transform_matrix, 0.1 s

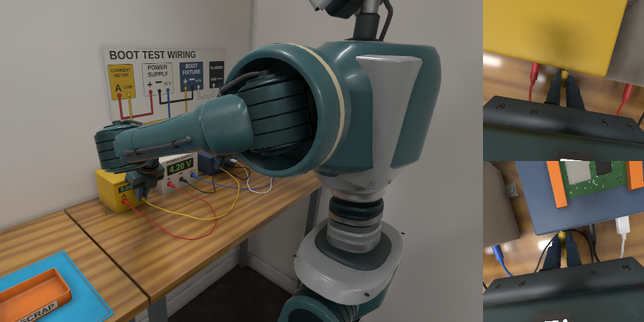R 617 -238 870, 35 -3 -94, -2 -100 3, 11. L 620 121 869, 38 0 -93, 0 -100 0, 11. Base. Camera -171 549 1359, 59 -71 -39, -75 -66 4
right matrix: 0.937 -0.016 0.348 0.617 -0.005 -0.999 -0.031 -0.238 0.348 0.028 -0.937 0.870; gripper: 0.011
left matrix: 0.927 0.000 0.376 0.620 -0.001 -1.000 0.002 0.121 0.376 -0.002 -0.927 0.869; gripper: 0.011
base: 0.000 0.000 0.000

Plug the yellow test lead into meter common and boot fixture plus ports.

right matrix: 0.925 -0.021 0.379 0.631 -0.011 -0.999 -0.030 -0.239 0.379 0.024 -0.925 0.872; gripper: 0.000
left matrix: 0.917 0.001 0.399 0.634 -0.001 -1.000 0.005 0.121 0.399 -0.005 -0.917 0.871; gripper: 0.000
